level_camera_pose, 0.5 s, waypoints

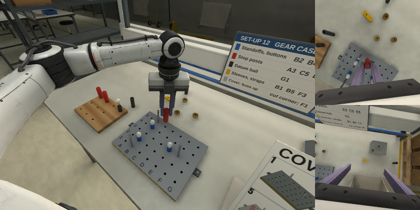R 446 191 136, 19 95 23, 77 0 -64, 128. L 35 388 387, -1 100 0, 100 1 1, 22. Base. Camera 500, 0 67 74, 100 0 0
R611548284519595523577500436128 L509597347499600500600501501022 B500500500

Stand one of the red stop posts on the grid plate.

L509602347500600500600500501000
